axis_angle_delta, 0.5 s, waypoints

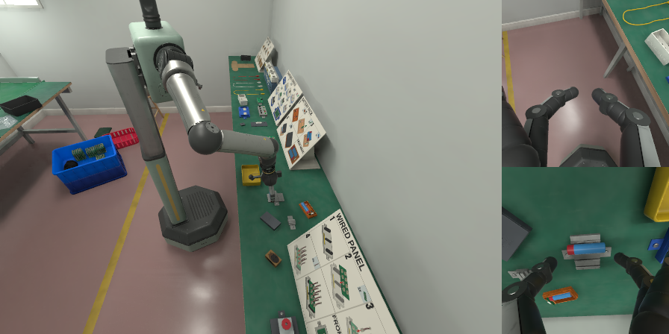R 363 -543 62, 15 -6 -99, 36 93 -1, 78, tips 0 -48 145, 23 103 129, 0 47 147, -23 103 129. L 297 494 185, 47 53 -70, 75 -66 -1, 17, tips 0 18 145, 23 -103 129, 0 -17 147, -23 -103 129. Base. Camera -45 -1087 879, 34 63 -70, 90 -44 3

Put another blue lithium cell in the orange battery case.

right position: 0.4 -0.1 -3.7; rotation: 0.79 -0.33 0.51 0.6; gripper: 7.8; thumb: 0.0 0.0 0.0; index: 0.0 0.0 0.0; middle: 0.0 0.0 0.0; ring: 0.0 -0.1 0.0
left position: 0.0 0.0 0.0; rotation: -0.54 -0.84 0.05 0.1; thumb: 0.0 -0.1 0.0; index: 0.0 0.0 0.1; middle: 0.0 0.0 0.0; ring: 0.0 0.0 0.0
base: 0.0 0.0 0.0
